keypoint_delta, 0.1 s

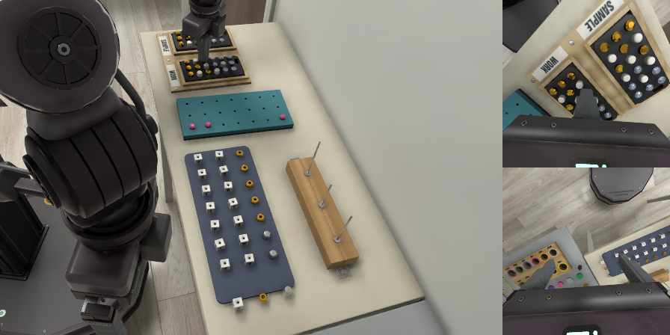R -78 435 170, 0 100 0, 9 0 100, 110. L -37 650 805, 0 100 1, 48 -1 88, 0. Base. Camera 693, 10 80 59, 99 -12 0

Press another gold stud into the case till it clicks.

R503500502500500500500500500 L503496495502501503497500495 B500500500
